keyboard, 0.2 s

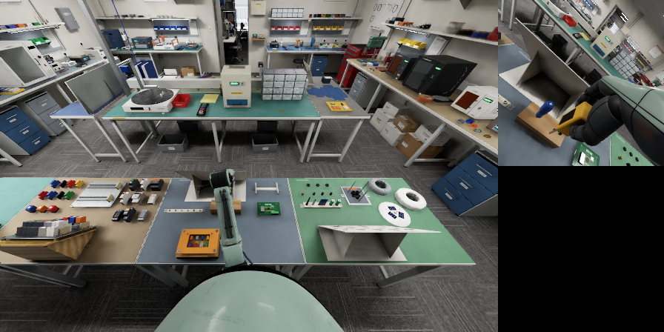R -120 709 542, 7 100 4, -6 -4 100, 36, tips 20 26 149, 30 81 150, 7 82 150, -13 52 67. Base. Head 0 45. Camera 983, 0 71 71, 100 0 0

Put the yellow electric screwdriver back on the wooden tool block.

> d12 f3 w19 e2 x15
